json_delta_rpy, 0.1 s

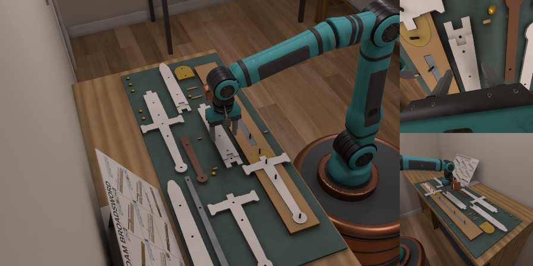R 628 104 74, 0 0 -100, 98 19 0, 68. Base. Camera 812 1183 1167, -7 -71 -70, -99 15 -5

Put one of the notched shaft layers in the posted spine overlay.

{"arm": {"position": {"x": 0.0, "y": 0.2, "z": -1.3}}}
